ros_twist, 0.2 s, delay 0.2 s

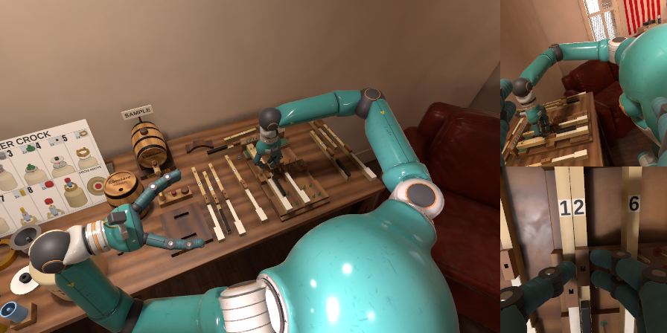R 525 -90 88, 9 -6 -99, -10 -99 5, 13, tips 0 -16 145, 12 14 146, -12 14 146. L 279 273 393, -8 -99 -7, -93 10 -35, 126, tips 0 75 145, 12 -74 147, -12 -74 147. Base. Camera -67 315 893, 57 -32 -75, -49 -87 0

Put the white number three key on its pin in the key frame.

right_twist: {linear: {x: 0.001, y: 0.011, z: 0.040}, angular: {x: 0.00, y: 0.00, z: 0.00}}
right_gripper: {position: 0.017}
right_thumb: {thumb_x: 0.000, thumb_y: 0.000, thumb_z: 0.000}
right_index: {index_x: 0.000, index_y: 0.000, index_z: 0.000}
right_middle: {middle_x: 0.000, middle_y: 0.000, middle_z: 0.000}
left_twist: {linear: {x: 0.000, y: 0.000, z: 0.000}, angular: {x: 0.00, y: 0.00, z: 0.00}}
left_gripper: {position: 0.126}
left_thumb: {thumb_x: 0.000, thumb_y: 0.000, thumb_z: 0.000}
left_index: {index_x: 0.000, index_y: 0.000, index_z: 0.000}
left_middle: {middle_x: 0.000, middle_y: 0.000, middle_z: 0.000}
cmd_vel: {linear: {x: 0.000, y: 0.000}, angular: {z: 0.00}}
